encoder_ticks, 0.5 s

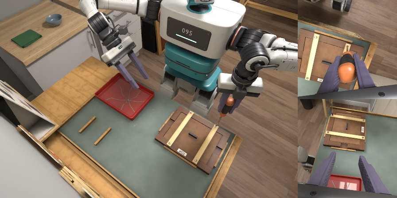R joints 108 49 -90 108 -53 63 -33, 419 -44 227, 0 67 -74, 100 0 0, 54. L joints 141 68 -116 128 117 -97 82, 315 283 183, 0 0 -100, -43 90 0, 29. Torso joints 377. Base. Camera 800 295 798, -46 -37 -81, -59 80 -2
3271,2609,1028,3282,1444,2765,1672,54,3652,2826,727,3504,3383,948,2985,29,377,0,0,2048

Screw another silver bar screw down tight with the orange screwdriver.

3271,2608,1028,3281,1444,2765,1672,54,3596,2834,784,3508,3369,933,2225,0,377,0,0,2048
